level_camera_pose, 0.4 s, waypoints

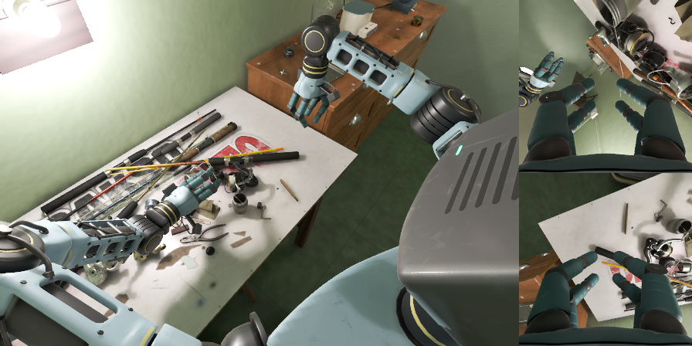R 146 505 608, 2 100 -3, -85 0 -52, 20, tips 19 -18 131, 19 18 131, -19 18 131, -19 -18 131. L -117 598 459, 54 16 83, -65 71 28, 29, tips 19 22 131, 19 -23 131, -19 -23 131, -19 23 131. Camera 734, 2 78 63, 100 -3 0
R537626402502600497415500448020t500500500i500500500m500500500r500500500 L471650365554516583435571528029t500500500i500500500m500500500r500500500

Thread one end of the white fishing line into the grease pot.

Rt500501500 L469649363554516583435571528030i500499500r500501500
